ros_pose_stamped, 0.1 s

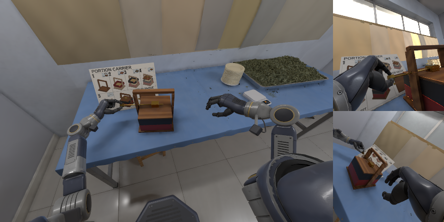R 431 -300 985, 44 30 -85, 69 49 53, 26, tips 15 27 124, 23 67 125, 6 67 125, -10 40 66, -22 39 60. L 647 146 904, 42 -79 -45, -63 10 -77, 2, tips 16 -34 123, 16 -58 125, 6 -44 64, -10 -41 57, -21 -41 52. Base. Head -12 47. Camera 110 -16 1382, 67 -14 -73, -21 -98 0
right_pose: {position: {x: 0.4314, y: -0.3004, z: 0.9850}, orientation: {x: 0.444, y: 0.852, z: 0.245, w: 0.128}}
right_gripper: {position: 0.0257}
right_thumb: {thumb_x: 0.0151, thumb_y: 0.0265, thumb_z: 0.1241}
right_index: {index_x: 0.0234, index_y: 0.0673, index_z: 0.1253}
right_middle: {middle_x: 0.0060, middle_y: 0.0671, middle_z: 0.1251}
right_ring: {ring_x: -0.0103, ring_y: 0.0400, ring_z: 0.0656}
right_little: {little_x: -0.0216, little_y: 0.0387, little_z: 0.0599}
left_pose: {position: {x: 0.6472, y: 0.1455, z: 0.9035}, orientation: {x: 0.419, y: -0.741, z: 0.524, w: 0.012}}
left_gripper: {position: 0.0023}
left_thumb: {thumb_x: 0.0155, thumb_y: -0.0341, thumb_z: 0.1232}
left_index: {index_x: 0.0158, index_y: -0.0585, index_z: 0.1250}
left_middle: {middle_x: 0.0064, middle_y: -0.0444, middle_z: 0.0641}
left_ring: {ring_x: -0.0096, ring_y: -0.0408, ring_z: 0.0573}
left_little: {little_x: -0.0215, little_y: -0.0405, little_z: 0.0517}
base: {forward: 0.0000, left: 0.0000, turn_left: 0.000}
head: {pan: -0.209, tilt: 0.819}

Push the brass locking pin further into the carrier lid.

right_pose: {position: {x: 0.4316, y: -0.3007, z: 0.9849}, orientation: {x: 0.444, y: 0.852, z: 0.245, w: 0.128}}
right_thumb: {thumb_x: 0.0148, thumb_y: 0.0258, thumb_z: 0.1241}
right_index: {index_x: 0.0233, index_y: 0.0672, index_z: 0.1251}
right_middle: {middle_x: 0.0060, middle_y: 0.0672, middle_z: 0.1251}
right_ring: {ring_x: -0.0103, ring_y: 0.0399, ring_z: 0.0656}
right_little: {little_x: -0.0214, little_y: 0.0387, little_z: 0.0599}
left_pose: {position: {x: 0.6457, y: 0.1338, z: 0.9017}, orientation: {x: 0.418, y: -0.743, z: 0.523, w: 0.013}}
left_gripper: {position: 0.0000}
left_thumb: {thumb_x: 0.0160, thumb_y: -0.0406, thumb_z: 0.1214}
left_index: {index_x: 0.0172, index_y: -0.0501, index_z: 0.1218}
left_middle: {middle_x: 0.0063, middle_y: -0.0454, middle_z: 0.0632}
left_ring: {ring_x: -0.0097, ring_y: -0.0409, ring_z: 0.0572}
left_little: {little_x: -0.0212, little_y: -0.0406, little_z: 0.0513}
base: {forward: 0.0000, left: -0.0002, turn_left: 0.000}
